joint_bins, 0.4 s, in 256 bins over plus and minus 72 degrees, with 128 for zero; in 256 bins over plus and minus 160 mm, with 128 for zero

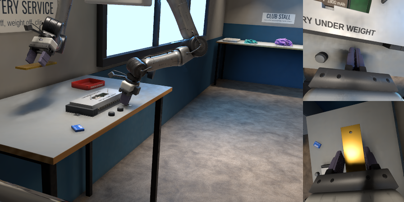R joints 0 16 -25 121 -8 -80 -145, 447 -176 211, 64 -6 -76, -10 -99 0, 54. L joints -12 29 -40 108 30 -69 123, 220 129 21, -4 -32 -95, -99 11 0, 3. Torso joints 609. Base. Camera 1587 646 442, -93 -26 -27, -29 96 5

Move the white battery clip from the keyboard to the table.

128 128 128 128 128 128 128 119 128 128 128 128 128 128 128 116 128 128 128 128
